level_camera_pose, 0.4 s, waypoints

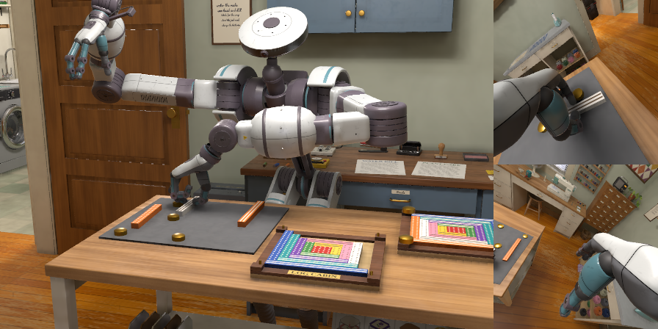R -489 125 1848, 0 100 0, -46 0 -89, 119, tips 21 -14 152, 30 130 154, 6 130 155. L -179 507 1652, -3 100 0, 97 3 -24, 6, tips 24 -38 133, 27 -75 136, 9 -55 89. Base. Camera 1383, 0 23 97, 100 1 0
R378531712500600500454500411119t500500500i500500500m500500500 L455627663497600500597503476006t500500500i500500500m500500500 B500500500

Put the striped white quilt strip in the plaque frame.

L456622663497600500597503476000t500492497i501508496m500501495
